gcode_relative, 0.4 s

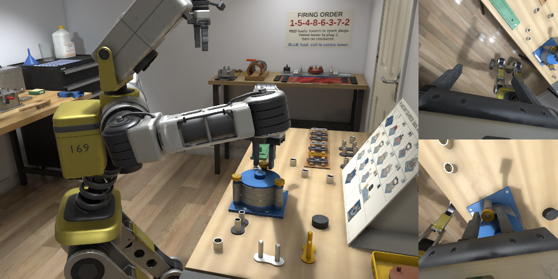R 433 -44 920, 0 0 -100, 71 -70 0, 36. L 339 340 1229, 0 0 -100, 0 -100 0, 110. Base. Camera 54 -972 1366, 21 91 -35, 97 -24 -3

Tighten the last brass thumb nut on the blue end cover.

T1 G91 G1 X0.0 Y0.0 Z0.0 A-0.3 B-0.3 C50.4 S36.2
